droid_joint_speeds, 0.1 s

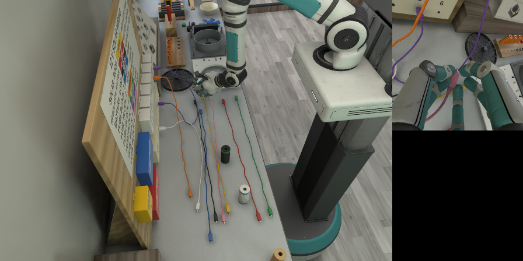R joints 23 57 126 18 -56 109, 512 -261 164, 59 -52 -62, -78 -58 -24, 22, tips 0 -19 147, 18 -6 146, 11 15 147, -11 17 147, -19 -7 147. Torso joints 922. Base. Camera 562 767 1059, -1 -65 -76, -100 8 -5

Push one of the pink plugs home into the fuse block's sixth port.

[0.51, 0.11, -0.29, -1.13, 0.17, -0.11, 0.95, 0.000, 0.000, 0.000, 0.000, 0.000, 0.000, 0.000, 0.000, 0.000, 0.000, 0.000, 0.000, 0.011, 0.000, -0.011, 0.000, 0.000, 0.000, 0.00]
